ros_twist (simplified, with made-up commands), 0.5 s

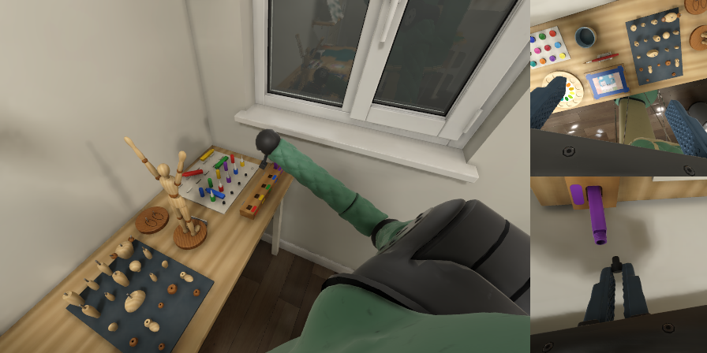R 734 -553 928, 50 -55 -67, 73 68 -1, 10. L 562 309 1411, 0 0 -100, 0 -100 0, 110. Base. Head -37 43. Camera 126 -49 1512, 58 -43 -69, -60 -80 0

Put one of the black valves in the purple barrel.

right_twist: {linear: {x: -0.014, y: -0.012, z: -0.029}, angular: {x: 0.00, y: 0.00, z: 0.00}}
right_gripper: {position: 0.000}
left_twist: {linear: {x: 0.001, y: 0.000, z: 0.000}, angular: {x: 0.00, y: 0.00, z: 0.00}}
left_gripper: {position: 0.110}
cmd_vel: {linear: {x: 0.000, y: 0.000}, angular: {z: 0.002}}
head: {pan: 0.00, tilt: 0.00}
